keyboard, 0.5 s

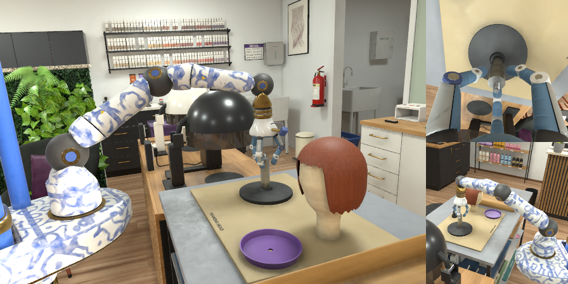R 154 305 959, 2 100 2, -100 2 -5, 40, tips 0 -28 147, 25 14 146, -23 14 146. Base. Camera 433, -1 23 97, 100 6 0

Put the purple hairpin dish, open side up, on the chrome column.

> a23 r41 s59 i2 l11
